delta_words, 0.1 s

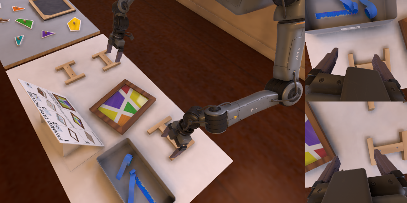R -205 813 943, -29 93 -23, -61 1 80, 94. L 110 812 364, -36 93 -13, -34 0 94, 94. Base. Camera 960, 4 80 59, 100 -4 0

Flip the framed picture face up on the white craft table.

done
